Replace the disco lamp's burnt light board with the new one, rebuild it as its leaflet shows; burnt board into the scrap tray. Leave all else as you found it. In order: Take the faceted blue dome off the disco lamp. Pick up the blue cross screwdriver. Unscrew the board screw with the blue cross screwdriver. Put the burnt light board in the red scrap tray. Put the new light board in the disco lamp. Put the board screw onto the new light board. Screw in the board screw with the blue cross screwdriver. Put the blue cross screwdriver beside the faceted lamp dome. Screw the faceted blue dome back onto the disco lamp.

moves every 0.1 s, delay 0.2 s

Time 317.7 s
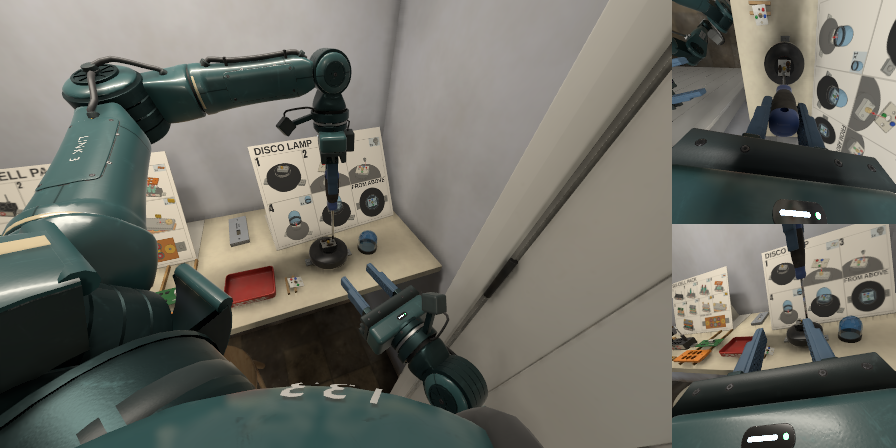C540 R512589314446500584584500554050e566617202 L500566355501600500499500600033e429519329 E533540

L500500500500557500500
L500499500500557499500
L500500499500558500500e500503501
L500500500500558500500
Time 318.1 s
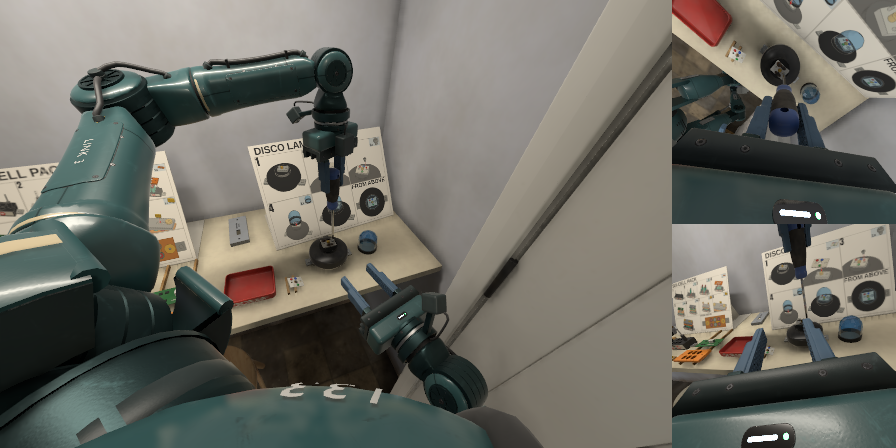C540 R512588314446500584584500554050e566617203 L500565356500600499576500566033e430520330 E533540

L501500500500554499500
L500502500500533499500
L500504500e499499499
L500505500
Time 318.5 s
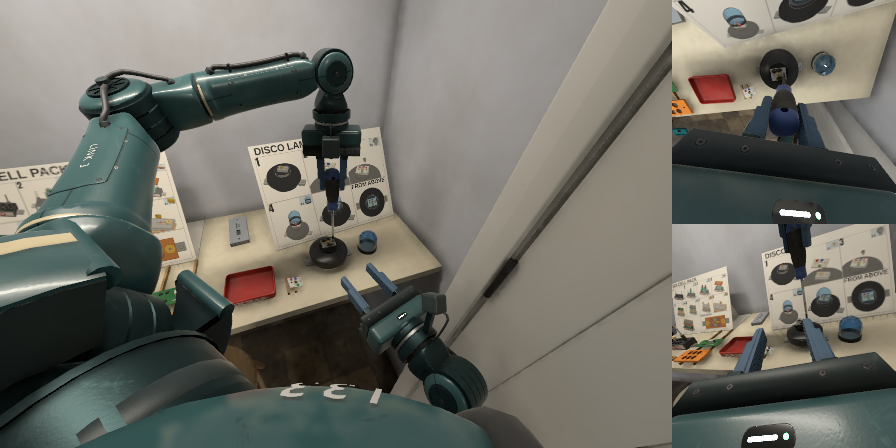C540 R512589314446500584584500554050e566617203 L500566356500600499600500491033e430522331 E533540

L500505499500496500500
L500504500500476500500
L500504500500455500500
L500504501500444500500e499497499
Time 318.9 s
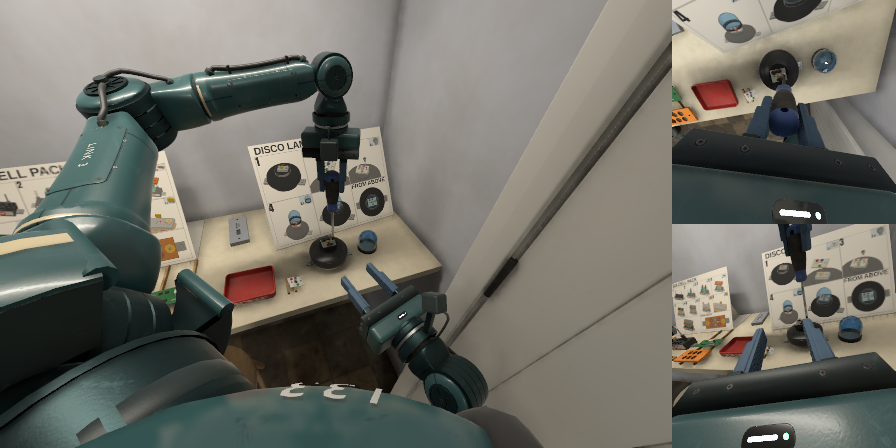C540 R512588314446500584584500554050e566617203 L500567356500600500600500494033e430522330 E533540

L500504501500442500500e500495499
L500504501499442500500e499497499
L500504501500442500500e499498499
L500504500500442500500e499498499
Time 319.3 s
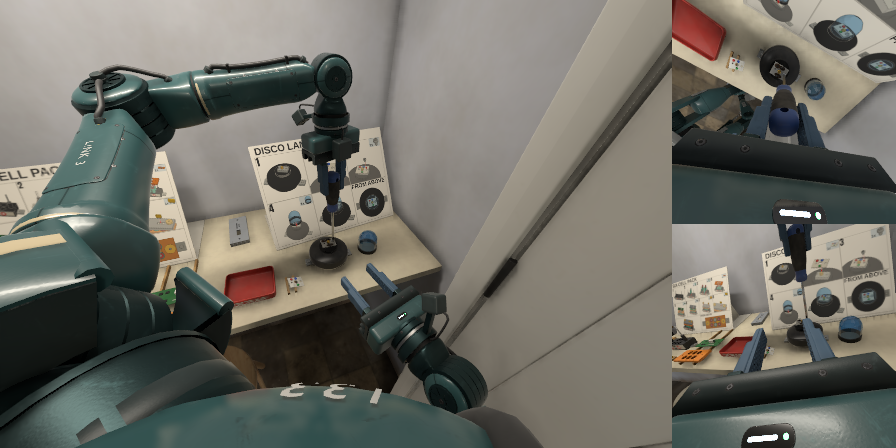C540 R512589314446500584584500554050e566617203 L500567356500600500573500569033e430521330 E533540

L500503500500442500500e500497499
L500504501500441500500
L500504501500441500500
L500503501500442500500e498496498
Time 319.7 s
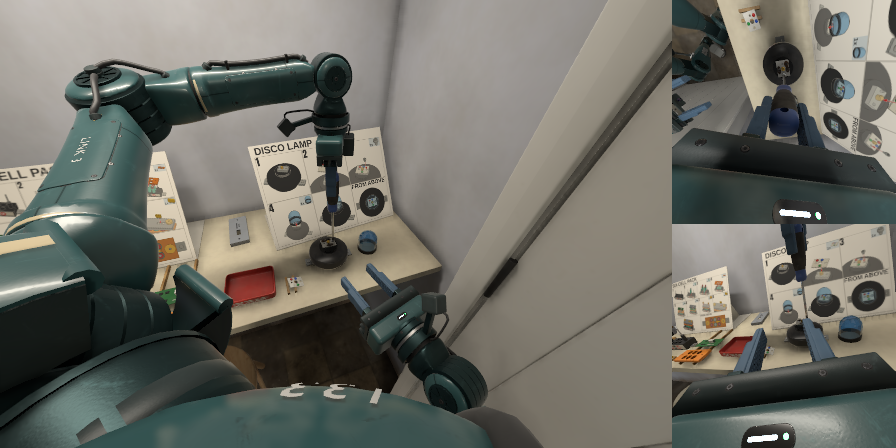C540 R512588314446500584584500554050e566617203 L500567355500600500494500600033e429519330 E533540

L500503500500442500500
L500503500500442500500
L500503500500441500500e500495498
L500503501500441500500
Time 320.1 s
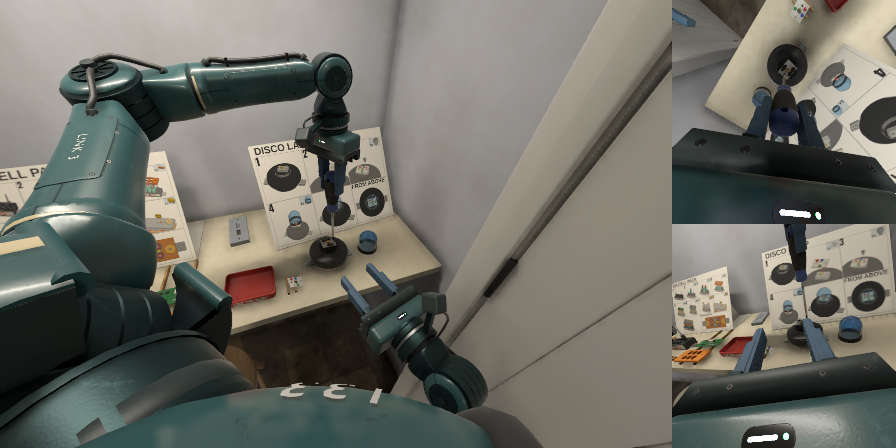C540 R512588314446500584584500554050e566617203 L500567355500600501420500560033e430518329 E533540

L500503501500442500500
L500503501500442500500e501495499
L500503500500442500500
L500503500500442500500e501494498
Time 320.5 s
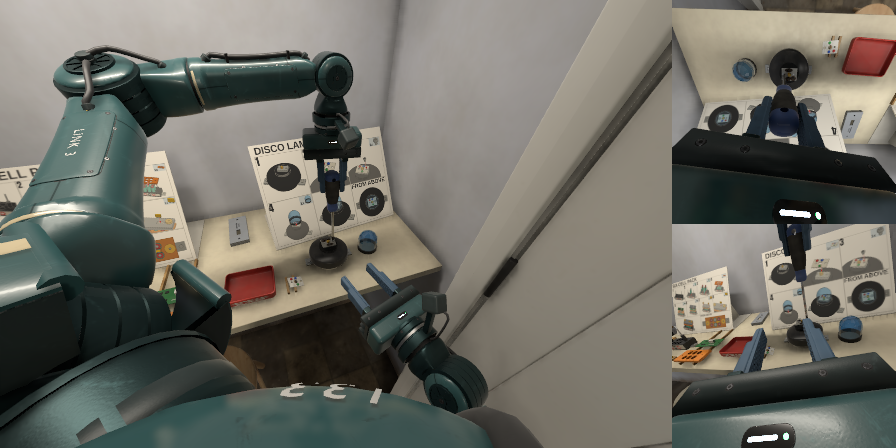C540 R512588314446500584584500554050e566617203 L500567355500600501402500478033e430516329 E533540

L500503500500442500500
L500503501500442500500
L500503501500445500500e501494498
L500503501500465500500
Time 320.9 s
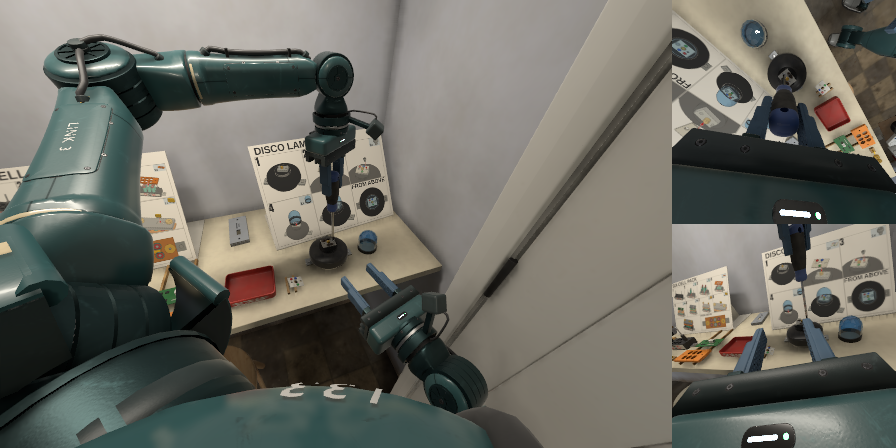C540 R512588314446500584584500554050e566617203 L500567355499600501454500411033e430513328 E533540

L500503500500487500500
hold
hold
L500499501
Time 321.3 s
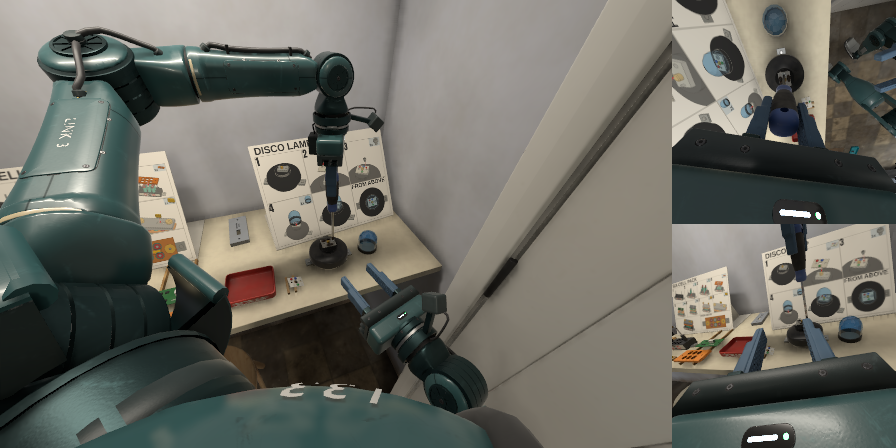C540 R512588314446500584584500554050e566617203 L500567355499600500493500400033e431511327 E533540

L500496501500503500500
L500495500500524500500
L500496499500546500500
L499499500500555500500e499503501
L500500501500556499500
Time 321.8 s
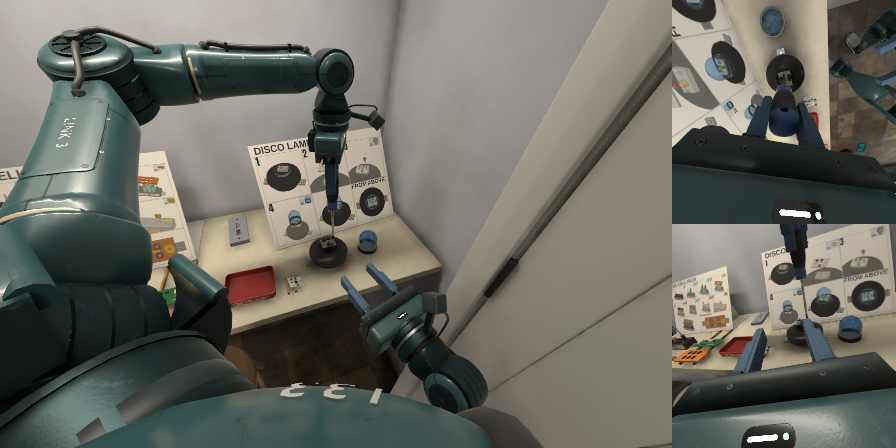C540 R512588314446500584584500554050e566617203 L500565355499600500478500402033e431512327 E533540

L500500500500556499500
L499500500500557500500
L500500500500558500500e501504502
L500500500500557500500
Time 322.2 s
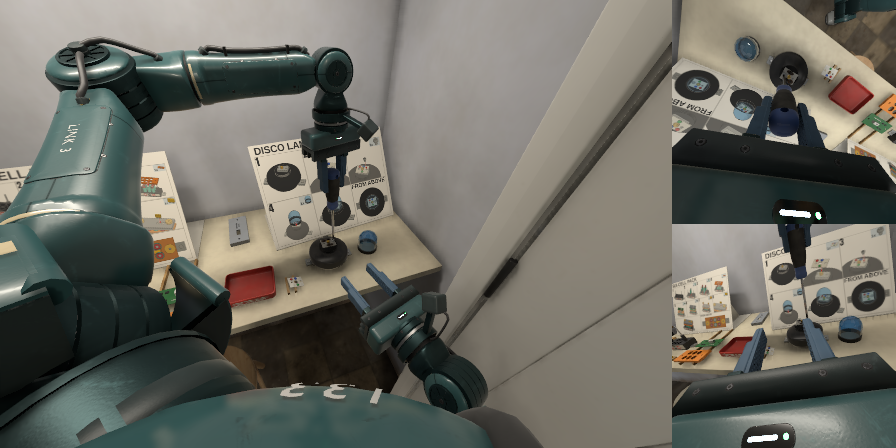C540 R512588314446500584584500554050e566617203 L500565355500600501413500451033e430514328 E533540

L500500500500557500500
L500500500500557500500e500503501
L500500501500557499500
L500499500500557499500
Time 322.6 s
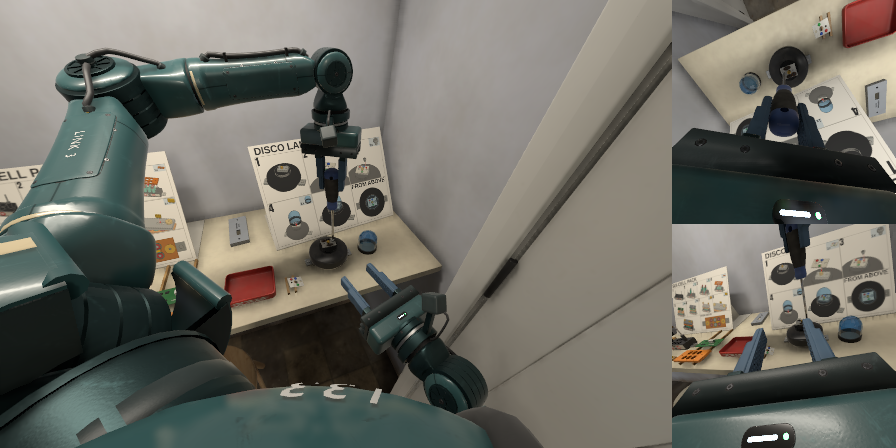C540 R512588314446500584584500554050e566617203 L500565355500600500407500536033e430517329 E533540

L500500500500557500500e500503501
L500500500501557500500
L500499500501558500500
L500500500500558500500e501503501
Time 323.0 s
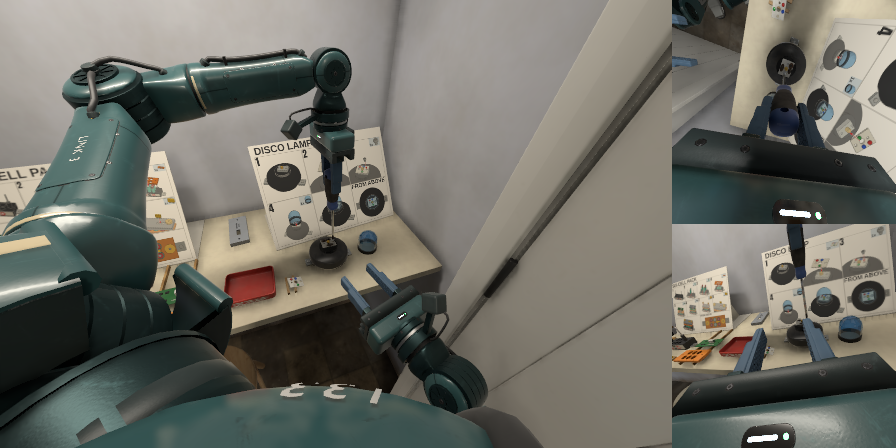C540 R512588314446500584584500554050e566617202 L500566355501600500467500594033e430518329 E533540

L501500500500557500500
L501499500500557500500
L500500500500557500500e500503501
L500500500500557499500
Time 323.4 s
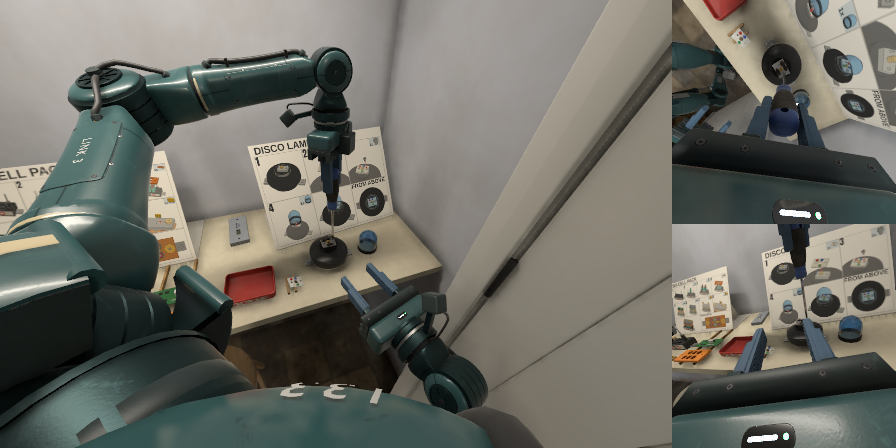C540 R512588314446500584584500554050e566617203 L500565355500600500551500586033e430520330 E533540

L500500500500558499500
L500500500500553500500e501502501
L500502500500533500500
L500503499500512500500
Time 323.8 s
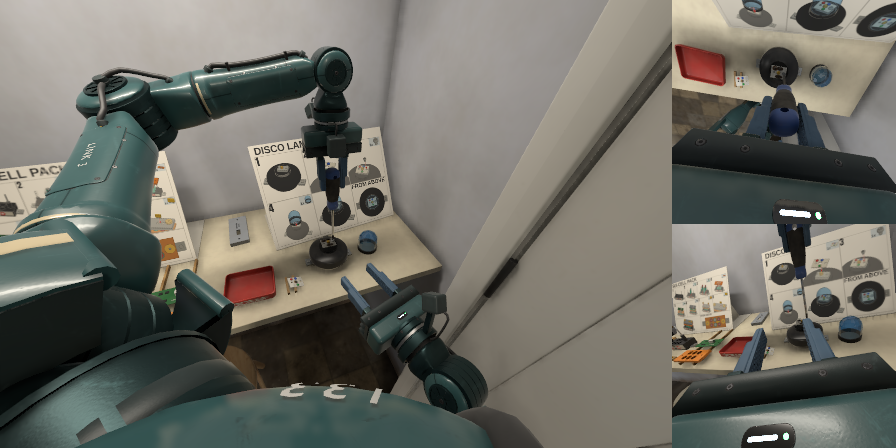C540 R512588314446500584584500554050e566617203 L500565356500600500599500517033e430522330 E533540

L500505500500502500500
L500505500500496500500
L500504500500476500500
L500503500500454500500e499498499
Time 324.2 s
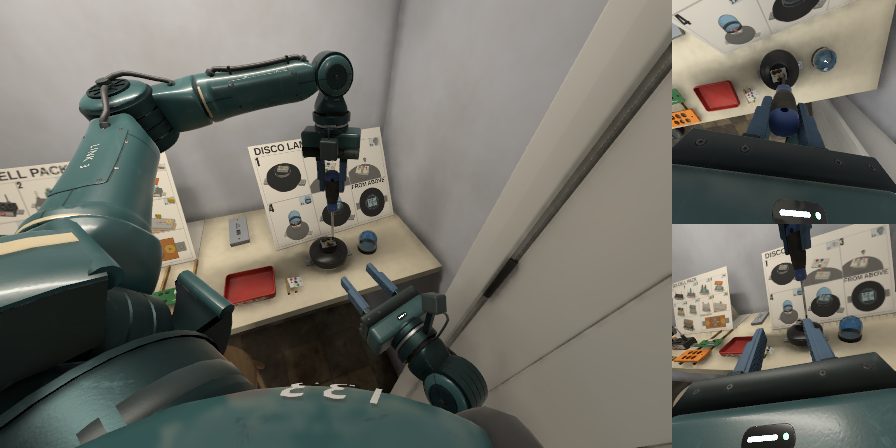C540 R512589314446500584584500554050e566617203 L501567355500600500599500487033e430523331 E533540

L500503501500444500500
L500504501500442500500e500496499
L500503501500442500500e500496499
L500503501500442500500
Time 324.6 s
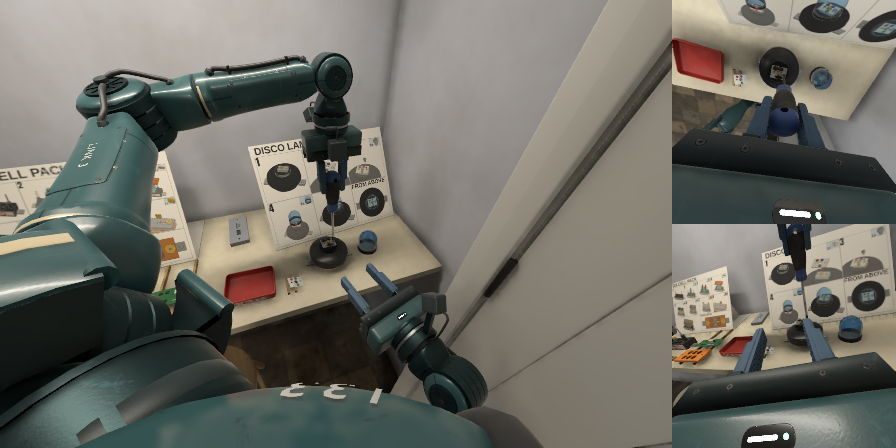C540 R512589314446500584584500554050e566617203 L500567356500600500591500542033e430522330 E533540

L500503500500442500500
L500503500500442500500e498496498
L500503501500442500500
L500503501500442500500
